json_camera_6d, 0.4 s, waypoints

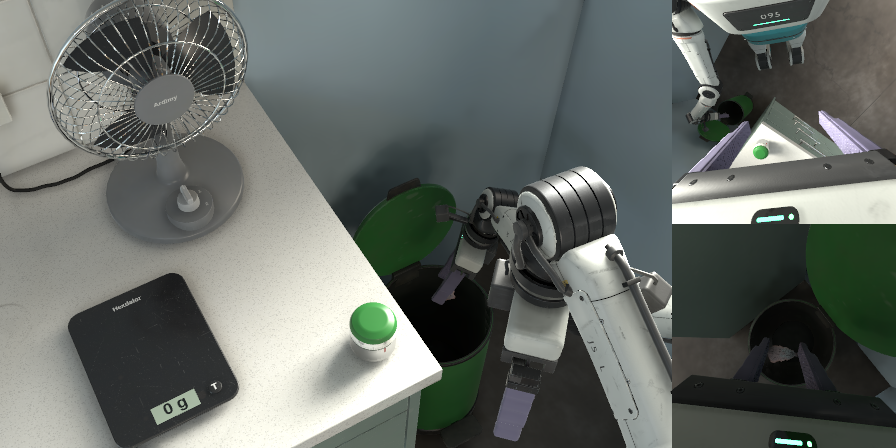R 213 123 1784, -30 61 74, 28 -68 68, 54. L 187 145 907, 2 59 80, -28 78 -56, 128. Camera 1974, -3 -60 -80
{"right": {"position": [0.213, 0.123, 1.784], "rotation": [-0.911, -0.411, -0.037, 0.280, -0.681, 0.677], "gripper": 0.054}, "left": {"position": [0.187, 0.145, 0.907], "rotation": [0.959, 0.213, -0.187, -0.282, 0.776, -0.565], "gripper": 0.128}}

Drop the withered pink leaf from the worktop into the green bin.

{"right": {"position": [0.216, 0.137, 1.802], "rotation": [-0.910, -0.413, -0.039, 0.282, -0.685, 0.672], "gripper": 0.085}, "left": {"position": [0.187, 0.145, 0.907], "rotation": [0.959, 0.212, -0.188, -0.283, 0.775, -0.565], "gripper": 0.128}}
